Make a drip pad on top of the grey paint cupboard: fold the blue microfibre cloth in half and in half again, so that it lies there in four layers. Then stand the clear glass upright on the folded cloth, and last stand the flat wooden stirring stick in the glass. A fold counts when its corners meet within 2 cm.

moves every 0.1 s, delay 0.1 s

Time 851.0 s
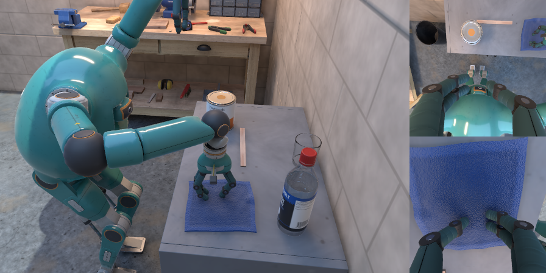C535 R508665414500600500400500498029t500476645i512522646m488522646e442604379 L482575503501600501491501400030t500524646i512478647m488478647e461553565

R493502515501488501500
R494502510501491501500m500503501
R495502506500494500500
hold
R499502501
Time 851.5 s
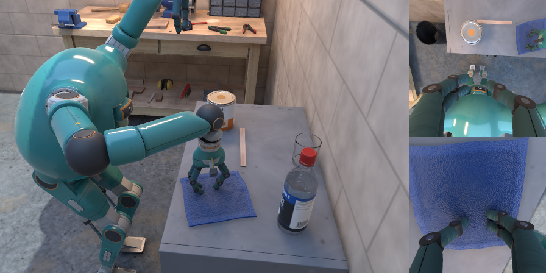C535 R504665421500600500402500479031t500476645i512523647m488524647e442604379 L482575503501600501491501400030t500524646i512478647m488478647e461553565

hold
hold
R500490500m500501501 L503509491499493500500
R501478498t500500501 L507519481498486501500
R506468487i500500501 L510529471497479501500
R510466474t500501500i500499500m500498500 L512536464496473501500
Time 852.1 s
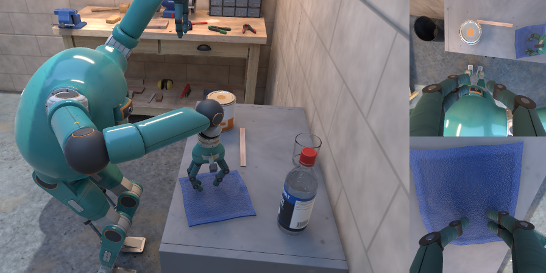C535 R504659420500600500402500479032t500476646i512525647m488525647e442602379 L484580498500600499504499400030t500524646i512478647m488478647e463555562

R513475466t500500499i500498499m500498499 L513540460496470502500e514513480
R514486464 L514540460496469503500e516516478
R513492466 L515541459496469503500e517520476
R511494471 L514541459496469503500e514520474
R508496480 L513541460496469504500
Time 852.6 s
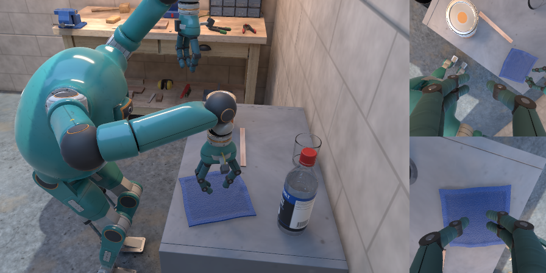C535 R511649403500600501402500479030t500476645i512523646m488523647e441601380 L491602476499600491557494418030t500524646i512478647m488478647e471563549

R505497487 L514540460495469504500
R503498493 L514540460495469504500
L514541459496469505500
R500500500 L514541459496470506500
L514540460496470506500
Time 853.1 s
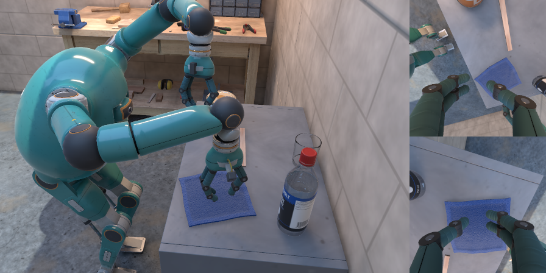C535 R513647398500600501402500478030t500476645i512523646m488523647e442601380 L498624454498599483593496463030t500524646i512478647m488478647e474575531

L513537463497472506500
L511534467497475506500
L509529472497479505500
L508523476497482504500
L506517483498487503500
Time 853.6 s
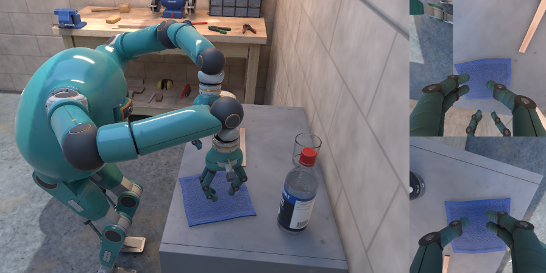C535 R513648398500600500402500478030t500476645i512523646m488523647e442601380 L505642435496597476599506510030t500524646i512478647m488478647e472592514

L504512489499492502500
L502506494499496501500
hold
hold
hold
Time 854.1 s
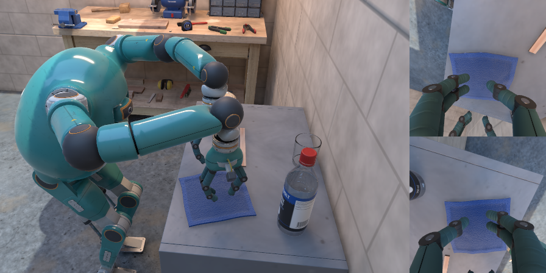C535 R513647398500600500402500478030t500476645i512523646m488523647e442601380 L506647431496597474598509520030t500524646i512478647m488478647e470596510

R499506499 L500505499
R496515499 L500516498501499499500
R495523499 L499526498
R495528499 L498530498
R496528499 L499529499
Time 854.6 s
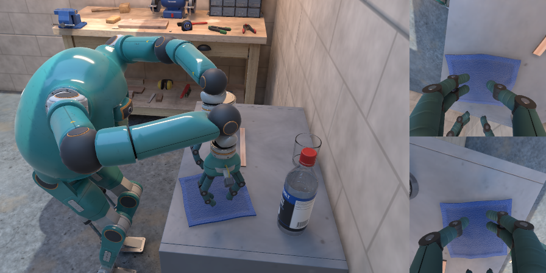C535 R512653398500600500402500479030t500476645i512523646m488523647e440603379 L506653431497597475597508521030t500524646i512478647m488478647e471598510

R497524500500500501500 L499525499
R498519500 L499520499
R499515500 L500516499
R500511500 L500511499
R500507500 L500507499
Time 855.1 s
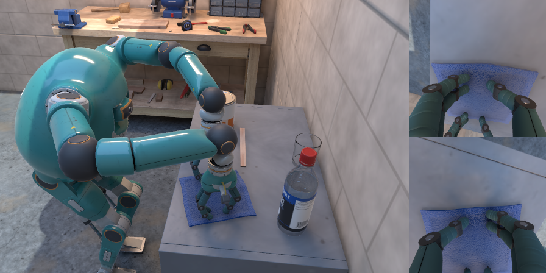C535 R511665397499600500402499479030t500476645i512523646m488523646e439606377 L506665430498597475597508521029t500524645i512477647m488478647e473603511

Rt500500501
R500506500i500501501 Li500499500
R500505500m500501501
hold
Ri500501501
hold
Lt500502501
Rt500505500i500496500m500496500 Lt500497501i500505500m500506500
Ri500495500
Rt500505500m500495500 Lt500496500
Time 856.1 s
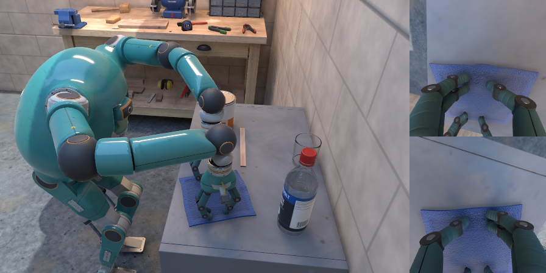C535 R511665397500600500402500479028t500477646i512522646m488522646e439606377 L506665430498597475597507521028t500523645i512477646m488478647e473603511

Rt500505500i500496500m500496500 Lt500495500i500505500m500506500
Rt500505500i500496500m500496500 Lm500506499
Rt500505500i500496500m500496500 Lt500496500i500504500m500506499
Rt500504500i500496500m500496500 Lt500496501i500504501m500506500
Rt500504501i500497501m500496501 Li500504500
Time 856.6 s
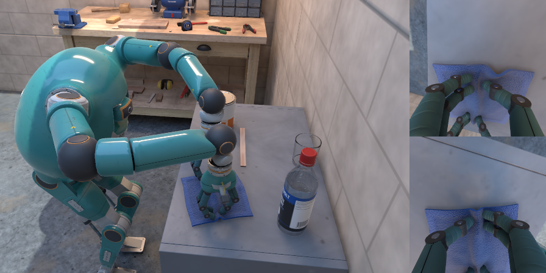C535 R511665398500600500402500479014t500485645i512515646m488516646e439606377 L506666430498597475597508521014t500516645i512483646m488488646e473604511

Rt500504501i500497501 Lt500496500i500504500m500504500
Rt500504500i500496500m500496500 Lt500495500i500505500m500505500
Rt500505500i500495500m500495500 Lt500495500m500505500
Rt500505500m500495500 Li500504501m500505500
Rt500505500i500496500m500496500 Lt500495500i500498500m500506499
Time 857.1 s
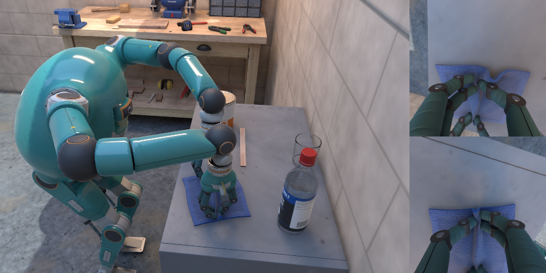C535 R511665398500600500402500479003t500491645i512510646m488511646e439606377 L505666430498597475597508521003t500510645i512487646m488493647e473604511

Rt500500499i500495500m500495500 Lt500495500i500498500m500507499
Ri500494500m500494500 Lt500499499i500501500m500503498
Rt500503499i500499499m500498499 Lt500484491i500513496m500515492
Rt500519492i500489494m500488494 Lt500471480i500525489m500527484
Rt500532480i500478487m500478487 Lt500462471i500530483m500534478
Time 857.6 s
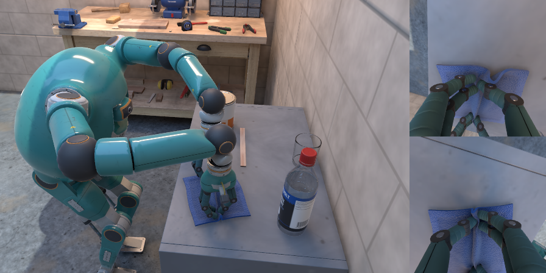C535 R511665398500600500402500479001t500490646i512508647m488508647e439606377 L505666430498597475597508521000t500507645i512491645m488495647e473604511

Rt500540470i500469481m500469481
Rt500538470 Lt500464472
R497500499499502500500i500471482 L499499501500502500500
R492489501499504500500 L497488503500505500500i500527485
R485475504500507501500t500537471 L494474506500508500500
R479461507500511500500 L491461509500510500500
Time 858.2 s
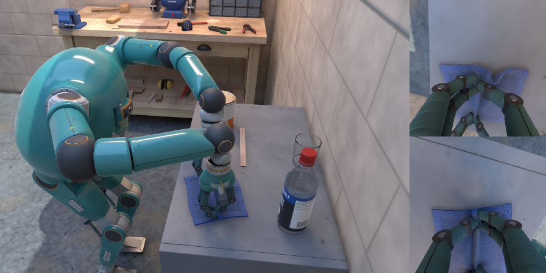C535 R509664398500600500402500481000t500493645i512507645m488508646e438606377 L505664430497597475598508518000t500506644i512492644m488495647e474602512

R472458511500512501500 L485458512500511501500
R465463514500511504500 L478463514500511504500
R459474517501509507500 L471474517501509507500
R455484520501507509500 L464485520501507509500
R453492521501506510500 L459493521501506509500
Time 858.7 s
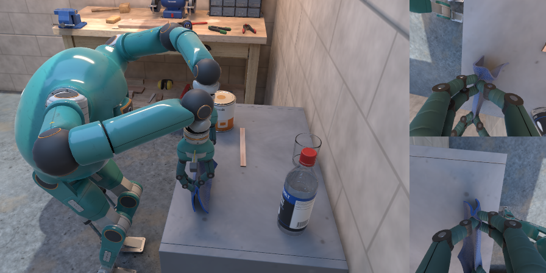C535 R490644405493600500400493501000t500493645i512507645m488508646e427599374 L493644438485596477599515498000t500506644i512493645m488496647e476587523

R452496522501505510500 L458497522500505510500
R454502522501504510500 L459503521500504511500
R458509521500504511500 L463511520501504510500e508497520
R473521515500503508500 L478523515501503507500
R497534506500502503500 L500535506500501502500
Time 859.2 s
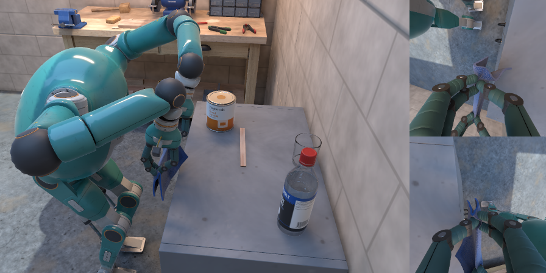C535 R466646416476597501403476509000t500494645i512507645m488508646e420599372 L471646449468592479595531490000t500506644i512492645m488495647e481583535

R520535499500501498500 L522536499500500498500
R538525496500500493500e518503504 L538525496499500493500
R546515495500500490500 L547513495499500490500
R548509495499500490500 L549508496499500490500
R548508494499500491500 L548507495499500491500
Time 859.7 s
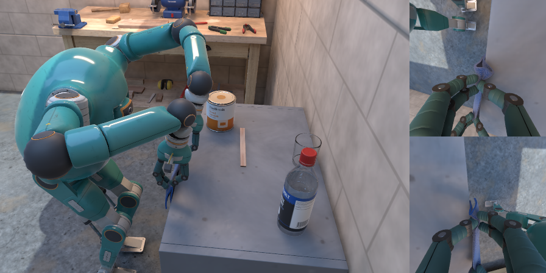C535 R482659416485599502402485510000t500493645i512506645m488508646e429602374 L488659448476595478597522490000t500506644i512493645m488496647e483592532

R549508494499500492500 L548507495499500492500
R545507495499500493500 L544506496500500493500
R538505496499500494500 L538506497500500494500
R529503496499500495500 L529504497499500496500
R521503497 L521503498499500497500
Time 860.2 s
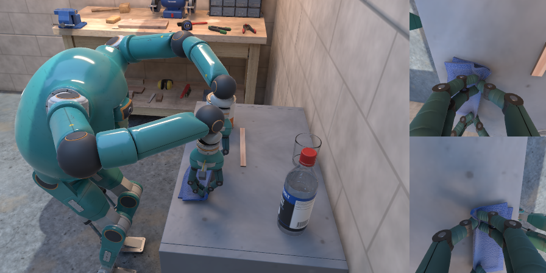C535 R504662414496600501401496510000t500493645i512506645m488508646e440604378 L509662446487596477599511489000t500506644i512493645m488496647e483600525

R512502498499500498500 L513501499
hold
R501500500
hold
hold
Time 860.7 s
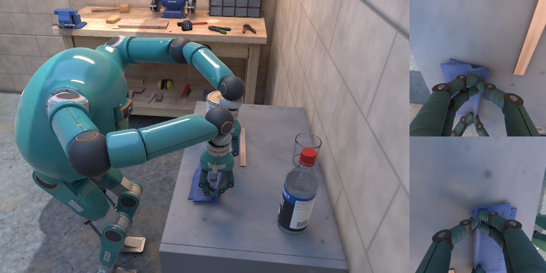C535 R510663413499600500401499510000t500493645i512506645m488508646e444605380 L515663445489597476599508489000t500506644i512493645m488496647e482603522

hold
R499499499t500533475i500475485m500473484 Lt500468477i500523487m500529482
Rt500515489i500491494m500489493 L500499500t500486490i500509495m500511492
R500499500t500492499i500509500m500508499 Lt500509500i500491501m500490499
R500499500t500483501i500517502m500515501 L500499500t500517501i500485502m500482500
R500498500t500481502i500518502m500517502 L500498500t500520502i500483503m500480501
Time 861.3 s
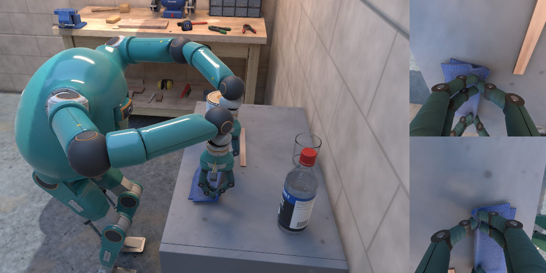C535 R510662413499600500401499510000t500492643i512508644m488509645e443605380 L515663445489597476599508489000t500507643i512492644m488494646e482603522

R500497500 L500497500t500513502i500489502m500486501
R500497500t500496500i500504500m500504500 L500496500t500504500i500496500m500495500
R500495500 L500495500
R499488500m500499500 L499488500t500499500m500501500
R497481501t500501500i500499500 L496481500
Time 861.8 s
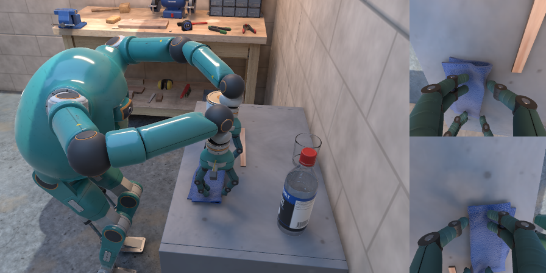C535 R510660413499600500401499510032t500475645i512524646m488524646e443604380 L515660445489597476599508489031t500524645i512477646m488476647e482601522

R491479501 L491479501
R487482502e490491497 L486482501
R487486502e489490497 L486486501
R490491501e492493498 L489491501
R495496500e496500498
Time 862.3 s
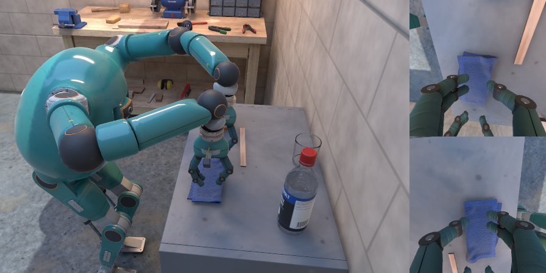C535 R504651413500600500401500510030t500476645i512523646m488523647e439600378 L510651446490597476599508489030t500524645i512477646m488477647e481594526

R499499500e498500499 L499499500
hold
hold
R500501499 L500501501501500500500
R499504493 L500504506503500498500
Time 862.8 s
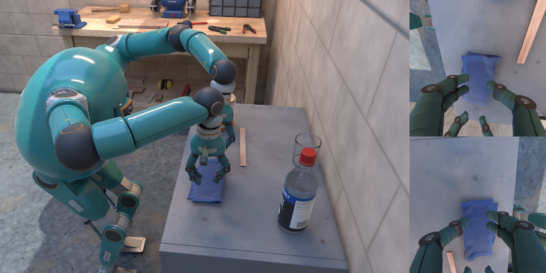C535 R503650413499600500401499510030t500476645i512523646m488523647e439600378 L509651446490597476599508489030t500524645i512477646m488477647e481593526

R498509485 L501508513506500497500
R496514478 L502512520510500496500
R496517475501500499500 L503516524512500495500
R496519478 L503518524512500495500
R498520484 L502520520510500496500
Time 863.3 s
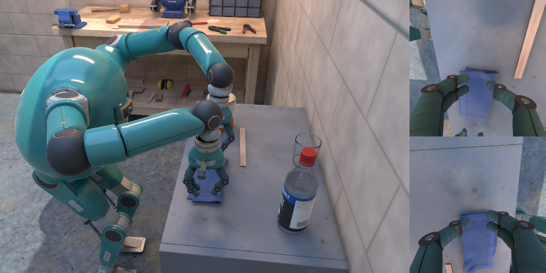C535 R502656405500600500401500510030t500476645i512523646m488523647e434602376 L510656454495599490599504490030t500524645i512477646m488477647e481591528

R499520491 L501521514507500497500
R499518496 L501520507
R499513499 L501516503501500499500
R500509500 L500512501
R500505501 L499507499
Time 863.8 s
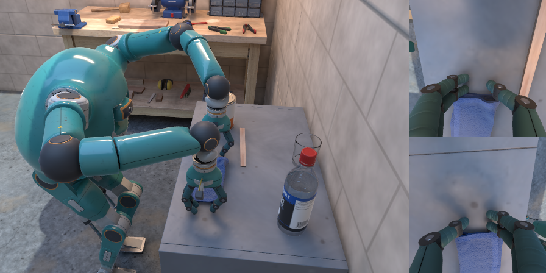C535 R502665400500600501401500510030t500476645i512523646m488523647e432604374 L511666461500600500600500490030t500524645i512477646m488477647e482593528

R500504502 L499505499
R500503504 L500504498i500500501
R499502506 L500503497
R499501507i500501501 L499502496
R498501507t500500501m500502501 L499501496
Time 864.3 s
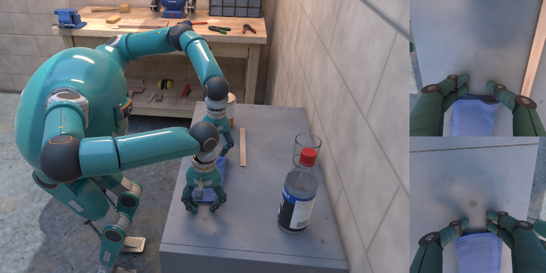C535 R501666402500600500401500510029t500476645i512522646m488522646e432604374 L511666461501600500600499490030t500524645i512477646m488477646e482593528

R498501507 L499501496i500499501
R499501506
R499501505 L500501498i500498501
R499501504i500501501 L500501498
hold
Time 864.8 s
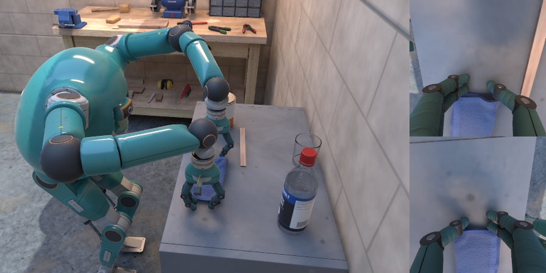C535 R501666404500600500401500510030t500476646i512523647m488523647e432604374 L511666460500600500600500490030t500524645i512478647m488477647e481594527

hold
Rt500500499i500502500
Li500498500
R500501501500499499500 L499500499
R499499501499499495500 L499496500500497500500
R498497501498499489500 L499489501500493500500i500498501
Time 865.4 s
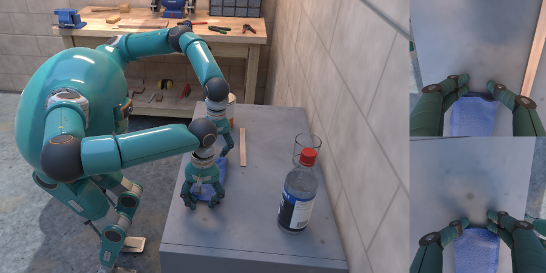C535 R500666405501600500400501510030t500476645i512523647m488523647e432604374 L511666459500600500600500490030t500524645i512477647m488477647e481594526

R497496500498499483500 L498485501500487500500i500500501
R497496500499497480500i500499500 L496484500500483500500i500501500
R497496501499493480500 L493488499500481500500
R497497502500487482500m500499500 L491493498500481501500
R499498503501480487500 L490497498500481501500
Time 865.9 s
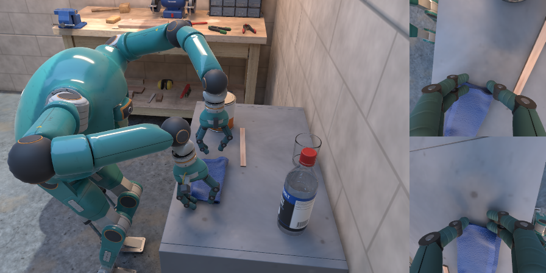C535 R500664405533594499406533502031t500476645i512523647m488524647e413601370 L508659459500600500598500518030t500524645i512477647m488477647e479588527

R500499503501475491500 L489499497500481500500
R501500503501473496500 L489499497500481500500
R502500503500473499500 L490500497500481501500
R502500504499476502500 L493503498500483501500
R502501504498480504500 L495504499500486500500
